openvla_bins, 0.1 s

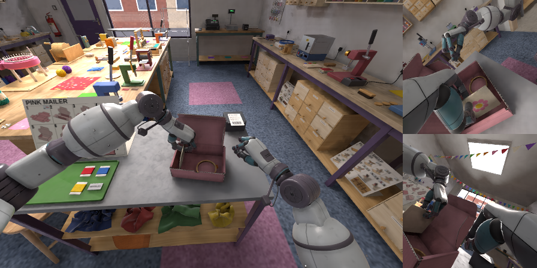R 147 64 622, -40 1 92, -30 -95 -12, 0, tips 20 48 154, 25 63 155, 9 54 93. L -81 70 668, -7 66 75, -100 -10 0, 0, tips 26 -49 133, 27 -69 134, 9 -56 79. Base. Head 0 42. Camera 602, 0 -74 -67

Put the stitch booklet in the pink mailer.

128 128 128 128 128 128 1 128 128 128 128 128 128 128 128 128 132 131 131 128 122 133 0 128 128 128 128 128 128 128 128 128 128 128 128 128 128
